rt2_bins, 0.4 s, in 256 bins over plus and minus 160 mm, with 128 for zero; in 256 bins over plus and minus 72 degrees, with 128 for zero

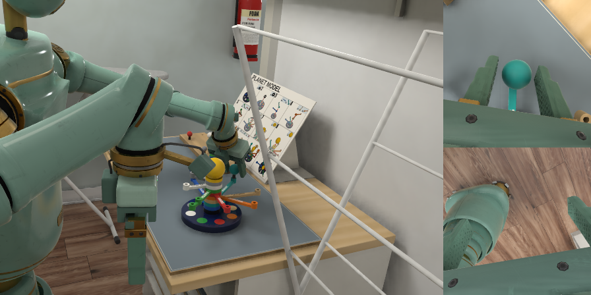R 338 -367 245, 0 0 -100, 0 -100 0, 110. L 592 233 90, 32 37 -87, 75 -66 0, 43. Base. Camera 353 -890 601, 16 92 -36, 99 -15 7

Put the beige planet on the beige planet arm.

0 128 128 128 128 128 128 0 128 131 145 128 129 128 148 128 128 128
